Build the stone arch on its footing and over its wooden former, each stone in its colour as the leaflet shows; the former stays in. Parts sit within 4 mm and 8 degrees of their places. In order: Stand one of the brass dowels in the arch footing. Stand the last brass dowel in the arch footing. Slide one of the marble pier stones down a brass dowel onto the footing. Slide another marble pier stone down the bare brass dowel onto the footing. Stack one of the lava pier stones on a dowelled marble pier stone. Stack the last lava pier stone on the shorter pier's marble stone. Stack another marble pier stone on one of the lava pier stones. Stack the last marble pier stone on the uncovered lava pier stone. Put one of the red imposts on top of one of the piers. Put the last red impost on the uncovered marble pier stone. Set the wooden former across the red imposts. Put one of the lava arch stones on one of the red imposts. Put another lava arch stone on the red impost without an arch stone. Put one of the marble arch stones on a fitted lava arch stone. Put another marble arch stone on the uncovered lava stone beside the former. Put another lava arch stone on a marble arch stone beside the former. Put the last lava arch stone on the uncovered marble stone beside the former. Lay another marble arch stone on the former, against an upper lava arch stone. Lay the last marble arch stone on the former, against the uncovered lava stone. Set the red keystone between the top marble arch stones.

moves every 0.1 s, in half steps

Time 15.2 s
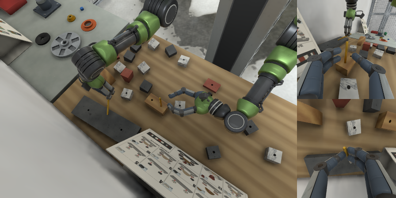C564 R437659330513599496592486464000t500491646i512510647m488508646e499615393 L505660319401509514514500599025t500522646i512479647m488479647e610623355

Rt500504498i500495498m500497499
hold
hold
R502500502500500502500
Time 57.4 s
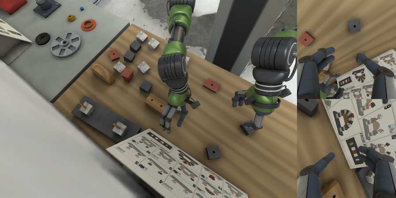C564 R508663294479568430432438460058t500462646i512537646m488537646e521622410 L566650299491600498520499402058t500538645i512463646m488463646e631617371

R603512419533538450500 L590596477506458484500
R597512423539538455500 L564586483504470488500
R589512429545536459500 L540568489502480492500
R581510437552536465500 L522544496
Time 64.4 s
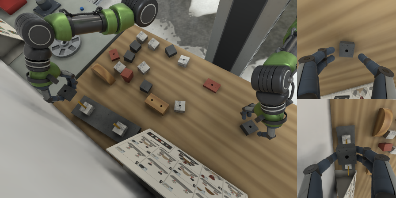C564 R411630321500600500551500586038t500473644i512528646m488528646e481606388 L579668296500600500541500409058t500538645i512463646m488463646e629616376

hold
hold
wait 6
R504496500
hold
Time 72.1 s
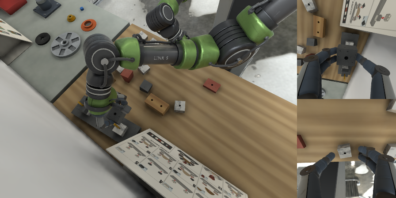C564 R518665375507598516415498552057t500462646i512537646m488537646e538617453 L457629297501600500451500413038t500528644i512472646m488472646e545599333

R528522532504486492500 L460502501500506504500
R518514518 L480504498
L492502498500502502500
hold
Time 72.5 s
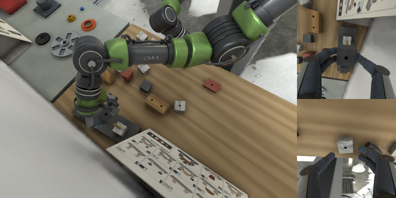C564 R522668380510598518412500547057t500462646i512537646m488537646e538615456 L451630297500600500449500414038t500528644i512472646m488472646e541596333

L502496500
hold
hold
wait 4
R502500498 L504496500
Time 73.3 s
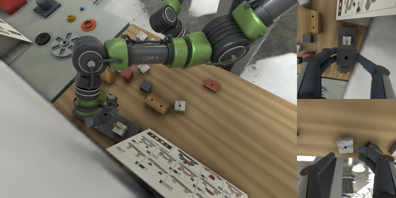C564 R522668380510598518412500547057t500462646i512537646m488537646e538615456 L451630297500600499449500414038t500528644i512472646m488472646e541596333

hold
hold
hold
L504520500
L502542498502500500500
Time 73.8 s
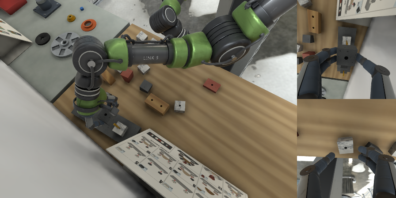C564 R522668379510598518412500547057t500462646i512537646m488537646e538616455 L451630297500600499449500414038t500528644i512472646m488472646e541596333

L502564498
L502568498
L502564498502500502500
L502552498
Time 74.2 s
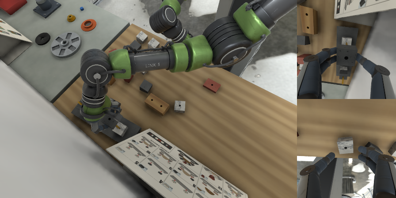C564 R522668379510598518412500547057t500462646i512537646m488537646e538616455 L451642296501600501449501414038t500528644i512472646m488472646e543597333

L502536500
L502522500
L502512500
L502508500
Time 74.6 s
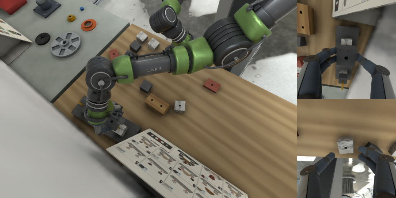C564 R522668379510598518412500547057t500462646i512537646m488537646e538616455 L451647296500600501449501414038t500528644i512472646m488472646e543598333

L502508500
L504510500
hold
hold
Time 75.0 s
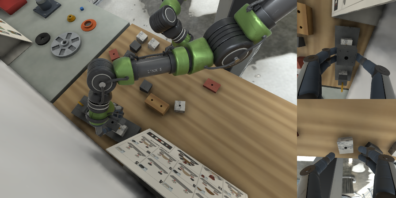C564 R522668379510598518412500547057t500462646i512537646m488537646e538616455 L451649296500600501449501414038t500528644i512472646m488472646e544598333

hold
L502498502
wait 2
R504526500 L502524500
R504550500t500504500i500496501m500496501 L504550502
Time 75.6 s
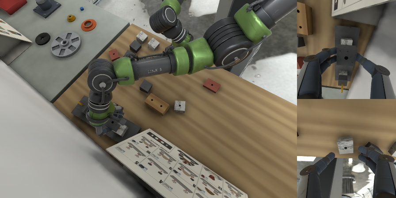C564 R522669379510598518412500547057t500462646i512537646m488537646e538616455 L451650296500600501449501414038t500528644i512472646m488472646e544598333

R504558500t500512500i500488501m500488501 L504572502
R502548500t500512500i500488500 L504572502502500500500
R502528500t500504499i500497499m500497499 L502556502
Rt500510497i500493498m500493498 L502534502
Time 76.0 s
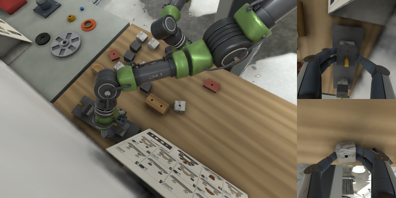C564 R522677379510598518412500547041t500470646i512528647m488529647e538616455 L451662296500600502449502414038t500528644i512472646m488472646e543598333

Rt500518494i500487496m500487496 L502516500
R502502500500498502500t500523492i500483495m500483495 Lt500485496i500514496m500514496
R502500500 L504500500t500495499i500505499m500505499
Ri500483496m500483496 Lt500501500i500499500m500499500
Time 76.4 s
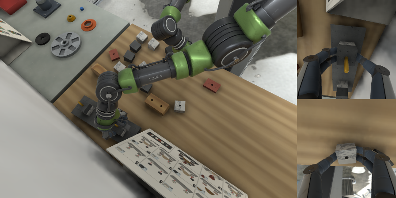C564 R522678379509598518411500546038t500472644i512528646m488528646e538616455 L451664296500600502449502414039t500528645i512472646m488472646e543597333

R502500500500500500500 Lt500502500i500498500m500498500
Lt500503500i500497500m500497500
Ri500482495m500483495 Lt500503500i500496500m500496500
Lt500507500i500493500m500493500
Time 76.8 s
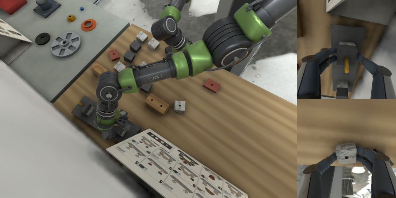C564 R522678379509598518411500546038t500472644i512528646m488528646e538616455 L451664296500600502449502414047t500532645i512468646m488468646e543598333

Lt500506501
hold
hold
Lt500501500
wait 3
R496478498496494504500 L502472500
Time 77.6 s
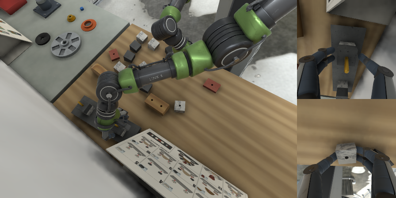C564 R522678379509598518411500546038t500472644i512528646m488528646e538616455 L451664296500600502449502414057t500538645i512464646m488464646e543598333

R486458496492486508500 L504444500500498502500
R468452490484472518500 L510426502498494512500
R454462485478460526500 L524426506496490522500
R444474479474450532500 L542440511496486532500
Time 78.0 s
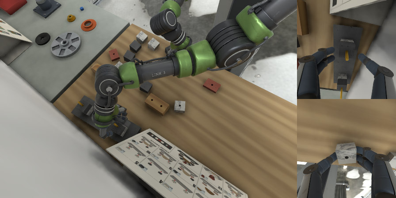C564 R517671378499599511406495534038t500472644i512528646m488528646e538616456 L452654297494600501451498413057t500538645i512464646m488464646e547602334

R438478473474444536500 L558452519496482538500
R436480471476442536500 L580468529501480540500
R434480467476442536500 L601484541504478538500
R432478463478442536500 L621500550508478534500
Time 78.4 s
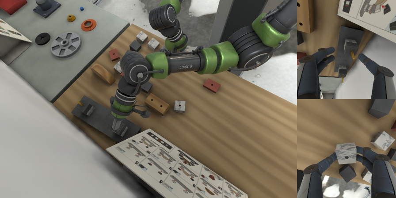C564 R505668372478597492402478504038t500472644i512528646m488528646e538616455 L463648301472596498463488408057t500538645i512464646m488464646e567614339

R429476461480440538500 L635514558510480528500
R429476457484440538500 L643524558512482520500
R427476455488440538500 L645532556512482514500
R425476453492438536500 L643540554514484508500
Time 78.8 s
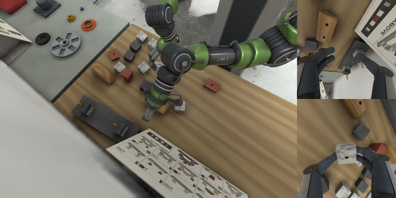C564 R492664365464589472413457474038t500472644i512528646m488528646e538617451 L485651310459591500475489404057t500538645i512464646m488464646e594622347

R421476451494438536500 L639548550514484502500
R421476449496438536500 L629556546514486498500
R419476447500438536500 L613562541512488496500
R417476445504436534500 L582560531510490496500
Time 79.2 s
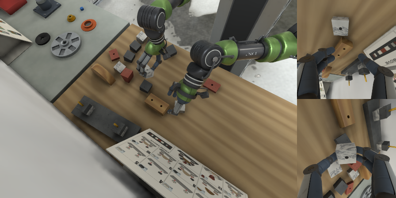C564 R479660356460580456439440448038t500472644i512528646m488528646e536620443 L507660318458591504484496401057t500538645i512464646m488464646e617622352

R413476445508436534500 L554554519
R411474445510436532500 L528538510504496498500
R409474447514436530500 L514524506
R409472447516436530500
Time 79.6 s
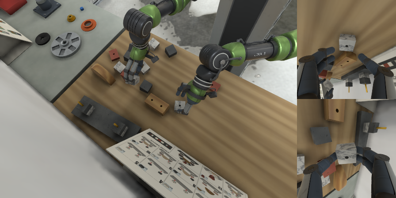C564 R464656346464576445474436428038t500472644i512528646m488528646e529622431 L514667321459591505487500401057t500538645i512464646m488464646e623621353

R409468447520436528500
R409466449522438528500
R409462451526438526500
R409460455528438524500
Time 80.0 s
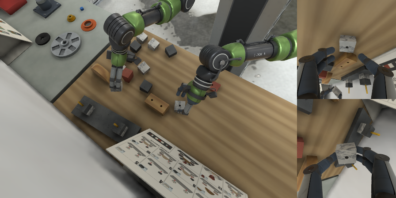C564 R448651337473578443513444418038t500472644i512528646m488528646e518623417 L514668321460591505487500401057t500538645i512464646m488464646e624621353

R409458457532440522500
R409456459534440522500
R411454459536442520500
R415454461538442518500
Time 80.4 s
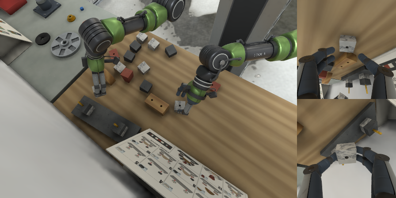C564 R432645329483586451548464420038t500472644i512528646m488528646e505619403 L514668321460591505487500401057t500538645i512464646m488464646e624621353

R420454463540444515500
R422456467542444515500
R426458469542446513500
R438472475538454512500
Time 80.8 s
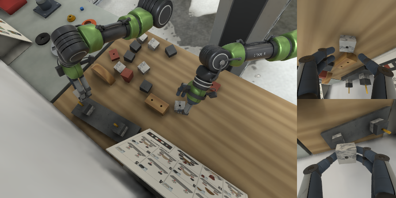C564 R418638324489594469575487435038t500472644i512528646m488528646e493612390 L514668321460591505487500401057t500538645i512464646m488464646e624621353

R452486481532464510500
R470498488520476506500
R484500494512486504500
hold
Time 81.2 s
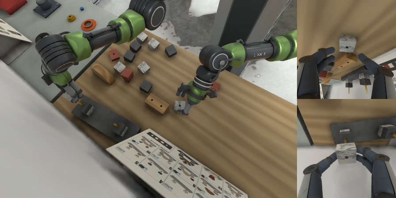C564 R412637321490598481585499448038t500472644i512528646m488528646e488608384 L514668321460591505487500401057t500538645i512464646m488464646e624621353

hold
hold
L502500500
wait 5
R502496502 L500500502
hold
hold
hold
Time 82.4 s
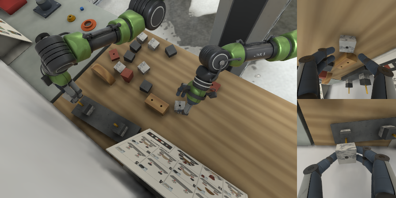C564 R411637321489598482586500449038t500472644i512528646m488528646e488607384 L514668321460591505487500401057t500538645i512464646m488464646e624621353

R500520500 L502498502
R500540500
R500550500500500498500
R500542502
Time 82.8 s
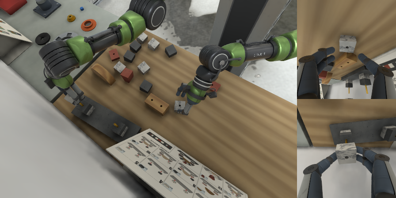C564 R411642321490598482586500449038t500472644i512528646m488528646e488608384 L514668321460591505487500401057t500538645i512464646m488464646e624621353

R500530502
R502518502
R502510500
R502506500
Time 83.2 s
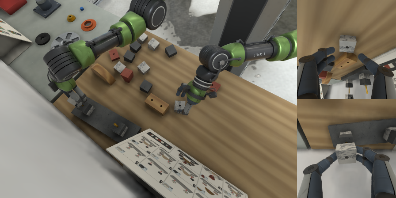C564 R411647321490598482586499449038t500472644i512528646m488528646e489608385 L514668321460591505487500401057t500538645i512464646m488464646e624621353

R502508502
R502510502
R502508502
hold
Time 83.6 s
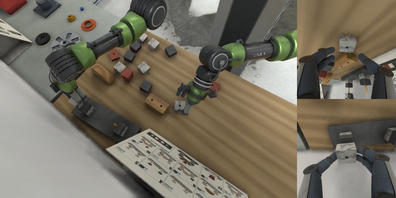C564 R411649321490598482586499449038t500472644i512528646m488528646e489608385 L514668321460591505487500401057t500538645i512464646m488464646e624621353

hold
hold
R504522502 L502526502
R504544502 L502550502t500496500i500504500m500504500
